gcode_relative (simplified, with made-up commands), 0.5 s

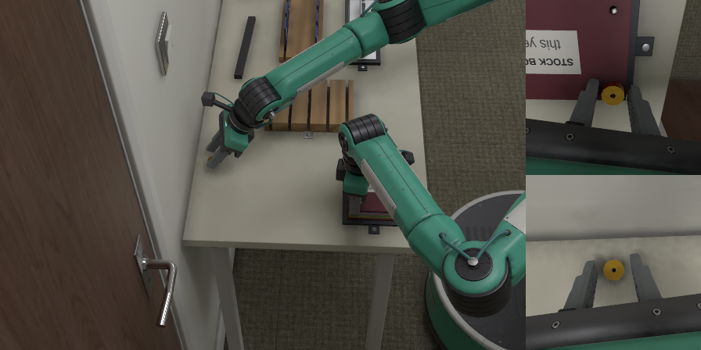R 858 53 29, 56 7 -82, 13 -99 0, 38. L 532 193 53, 1 0 -100, 18 98 0, 34. Base. Camera 606 1166 1345, 8 -62 -78, -100 -6 -5

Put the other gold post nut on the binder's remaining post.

T1 G91 G1 X-0.4 Y0.0 Z-7.5 A-0.1 B0.1 C0.0 S17.2
T2 G91 G1 X-0.4 Y-0.3 Z0.2 A-0.3 B0.3 C59.1 S33.9
